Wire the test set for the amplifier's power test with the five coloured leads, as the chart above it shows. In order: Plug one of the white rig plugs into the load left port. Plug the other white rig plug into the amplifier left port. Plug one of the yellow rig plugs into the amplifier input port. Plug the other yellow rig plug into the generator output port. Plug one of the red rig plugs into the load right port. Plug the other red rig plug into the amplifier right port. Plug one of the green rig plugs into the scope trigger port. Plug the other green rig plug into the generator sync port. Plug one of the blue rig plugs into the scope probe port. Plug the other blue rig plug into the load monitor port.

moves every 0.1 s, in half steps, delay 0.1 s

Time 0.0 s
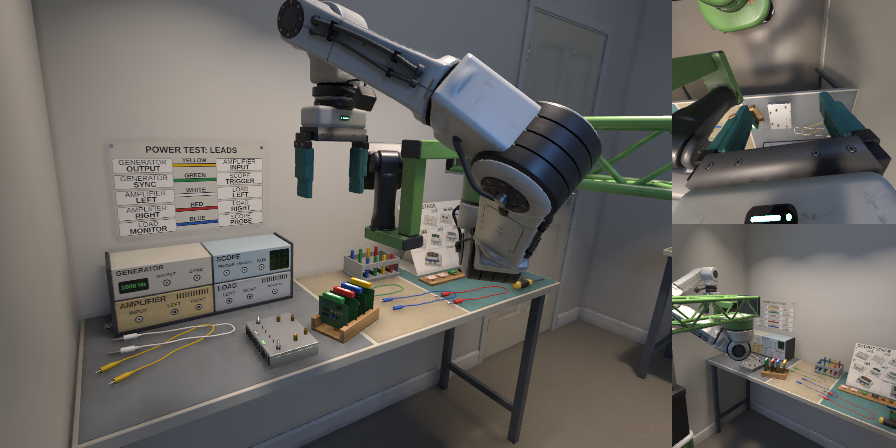C514 R493525399500600500421500438094e546506349

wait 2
R498500501
R494502502502500501500
R489504503505500503500
R484504503506498505500e486518494
R480506504506498507500e479524494
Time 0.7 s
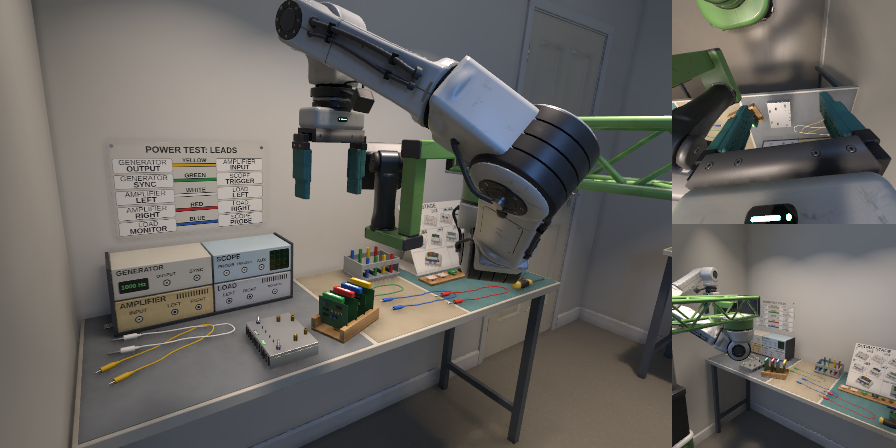C514 R492525399499600502421500438094e545507349

R475508507508498506500e477526494
R469510509510498505500e475528495
R466512510512496507500e471534494
R462514511515496508500e469542493
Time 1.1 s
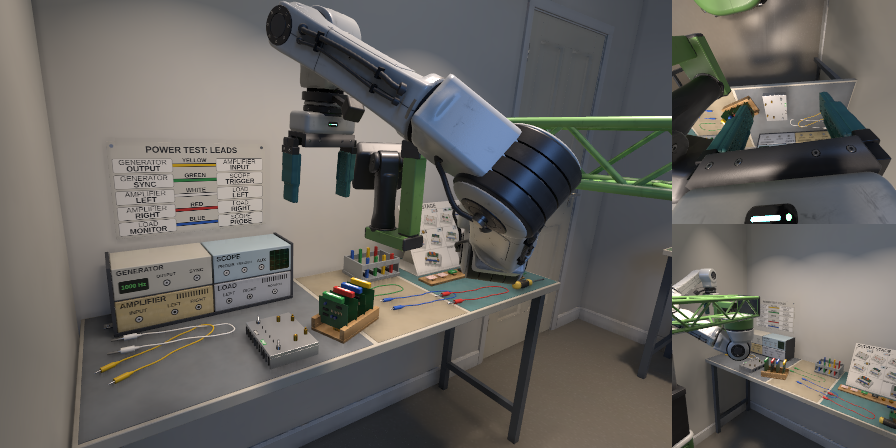C514 R487527401495600507422501437094e540512347

R458516515517496507500e465546494
R453520518517494507500e461550497
R448522522519494507500e456556501
R445524527521494508500e455562503
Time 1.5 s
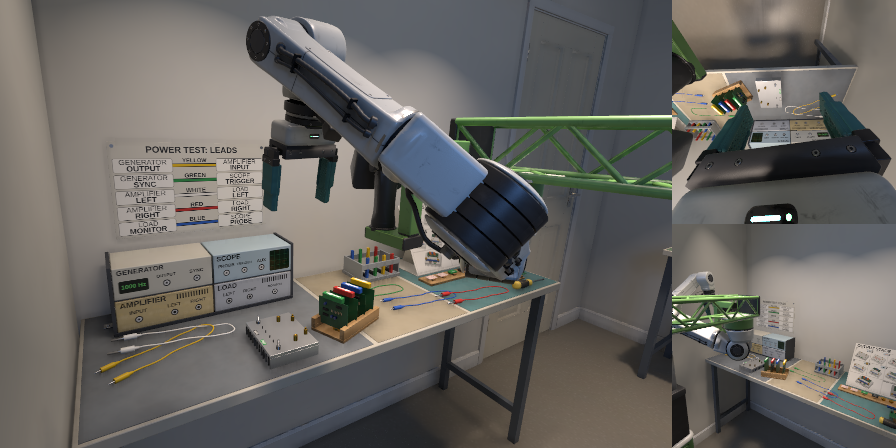C514 R478531404489598519425504434094e533522346

R443524532521494508500e452564508
R442526536521494508500e450568513
R440526545523494508500e444572521
R441520555522496512500e438578531
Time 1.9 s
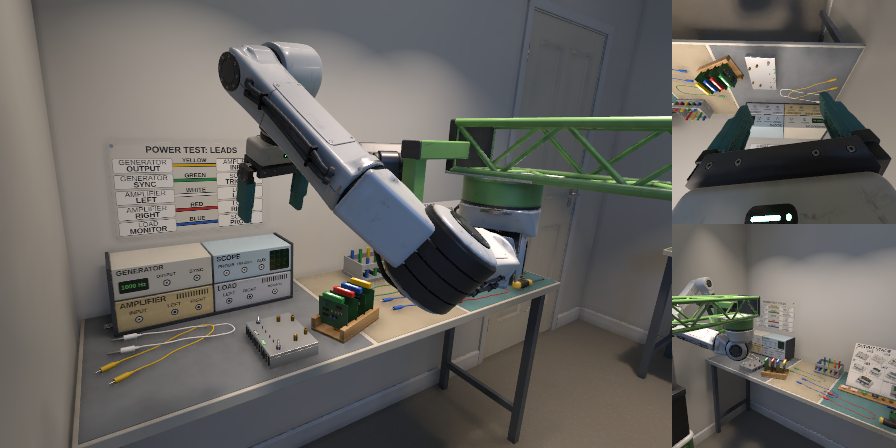C514 R466536410482593533427510432094e522535348

R443508567522498518500e435574542
R453488575519502528500e434570553
R471464569515504535500e441558553
R486444558512502540500
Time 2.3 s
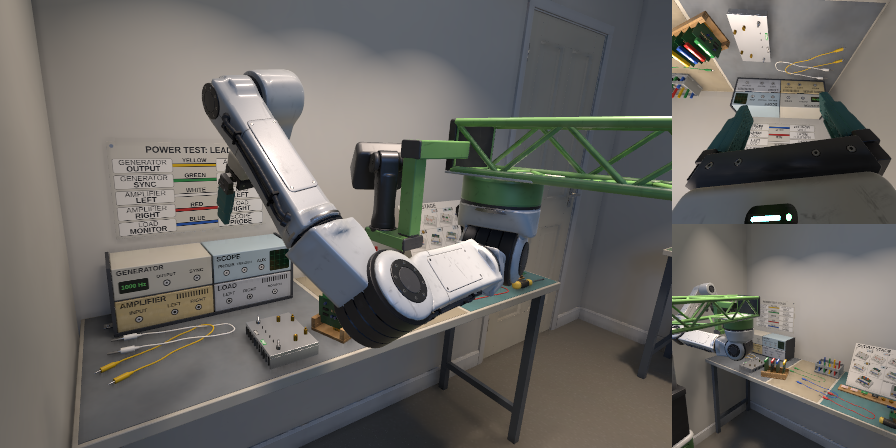C514 R454538424470583547426511433094e509551357

R497430545513500542500
R506422534513500544500
R509418522515496543500
R500500500500500500500
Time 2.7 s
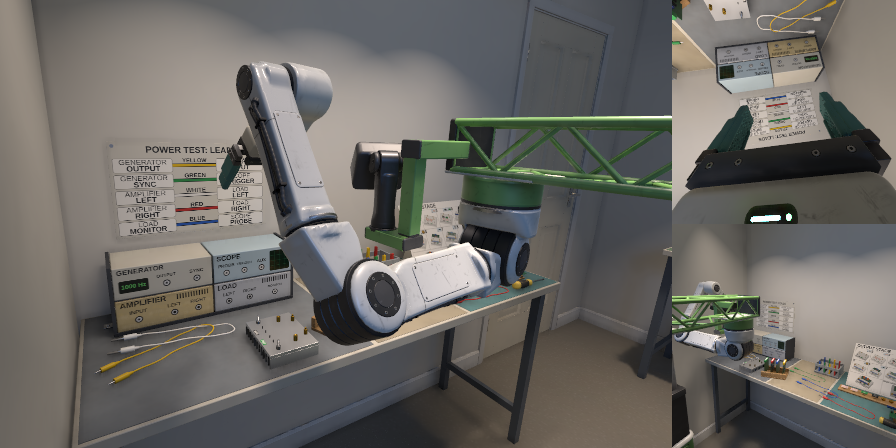C514 R452524434448566554425494434094e504554361

hold
hold
hold
hold
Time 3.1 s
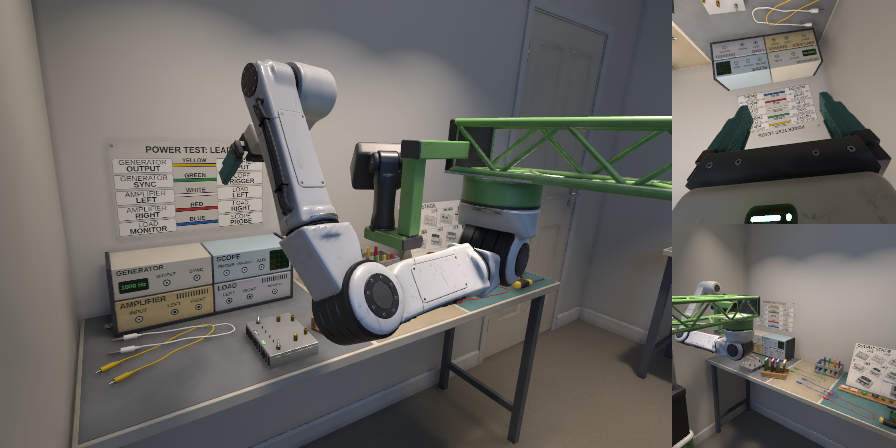C514 R452524434448566554425494434094e504554362

R501498498502500499460
R500496487512498505460
R497494476522498512460
R495490464536496516500e529580477
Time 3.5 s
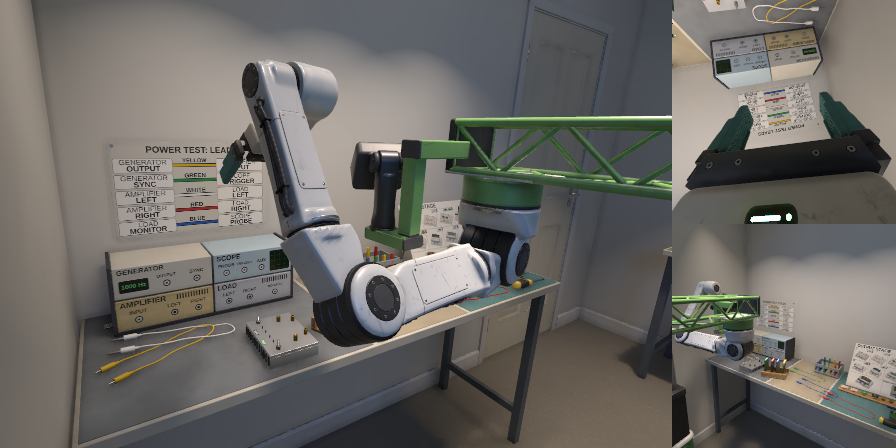C514 R452524433446563556425495434094e504556361

R494488454546496520460
R495486447551494522460
R495484447551494522463
R494484445549494523500
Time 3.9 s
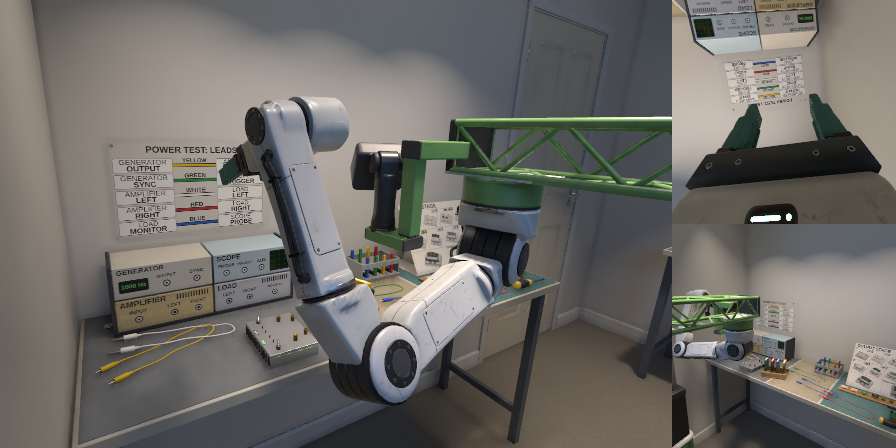C514 R451521424437535569427506431064e510576358

R495484443549494523500
R497484442551494522500
R497484442551496522500e527590542
R497484440551496522500
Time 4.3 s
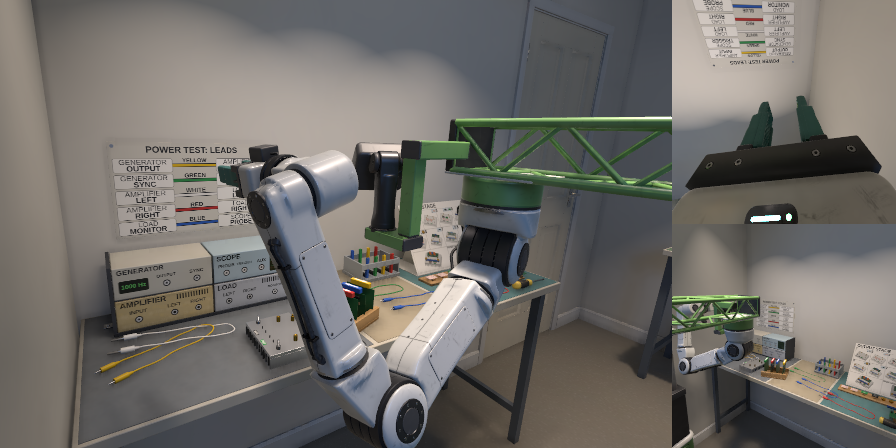C514 R450518411431498572429518432036e516598364

R499484440551494524500
R498486438551494524500
R498486438551494522500
R499486435551494522500
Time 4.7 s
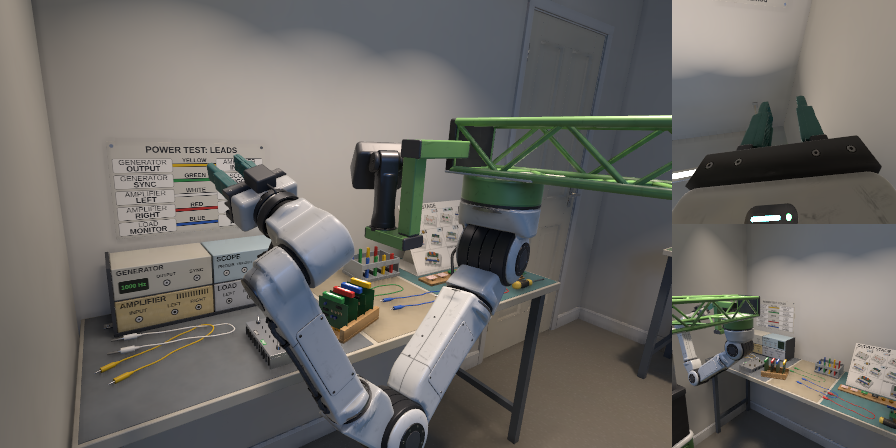C514 R450515398432460562427530439036e520614375

R501488435551494522500
R501488433551494522500
R501488433551494522500
R501488433551494524500e489520562
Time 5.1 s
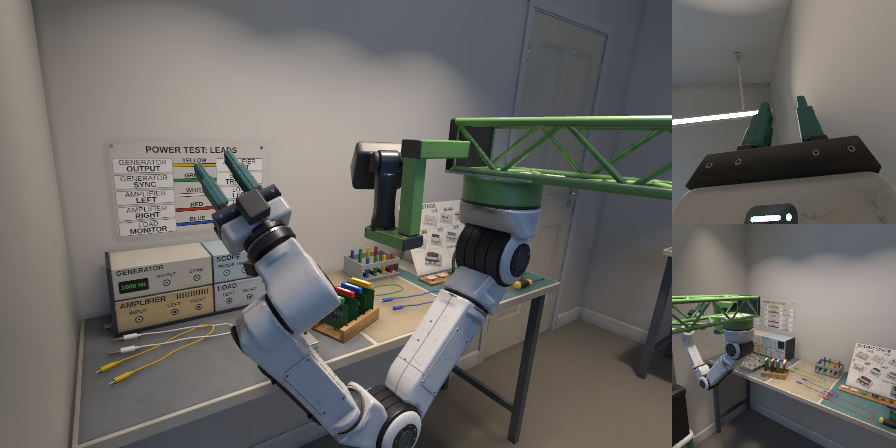C514 R450512384439430539423538448036e521623389

R501490435549494523500e482512564
R500494446541494519500
R501494460531496514500
R502496479517498509500
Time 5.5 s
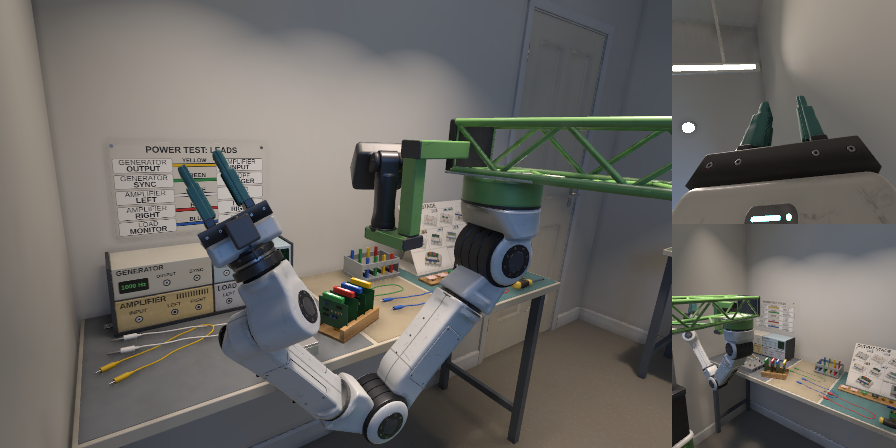C514 R450511370451413509419541459036e517626401

hold
hold
hold
hold
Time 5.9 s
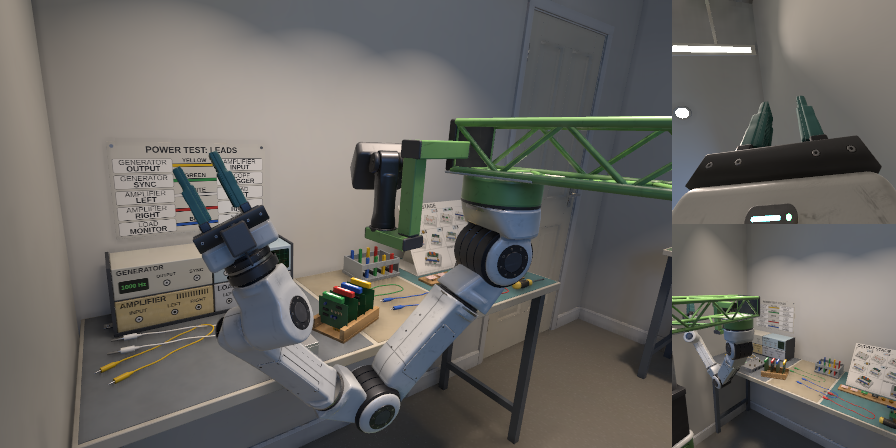C514 R451511368454411502418541461036e515625406

hold
R501496502
hold
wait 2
R502498499502500499500
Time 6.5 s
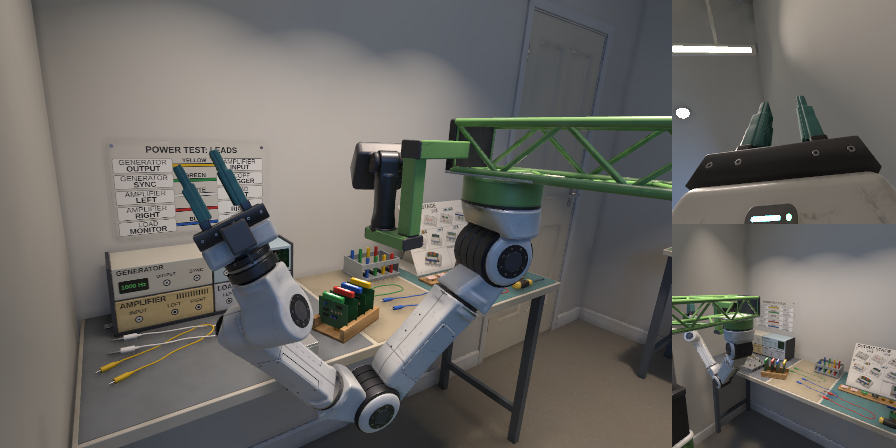C514 R451510368455411502418541461036e515625406

R501494498
R503484495505498503500
R505474490508496506500
R509466487511494507500
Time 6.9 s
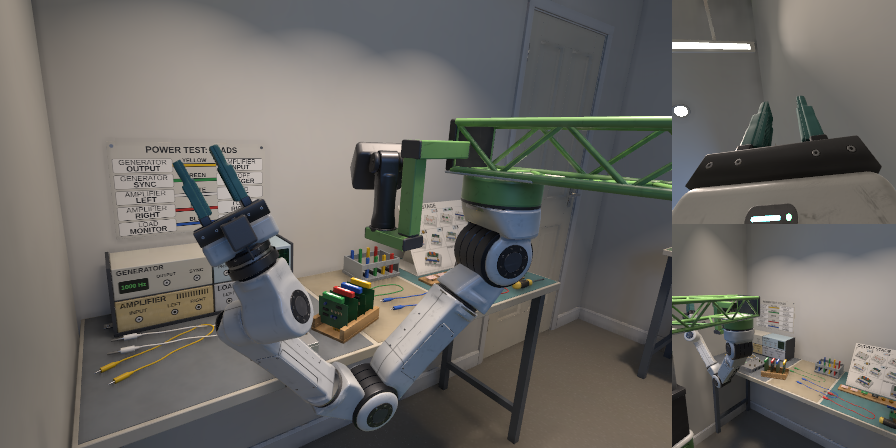C514 R451508367456410499417541461036e514624406

R511458482515494508500
R514452477520494511500
R515450473524492511500
R517452468530492510500
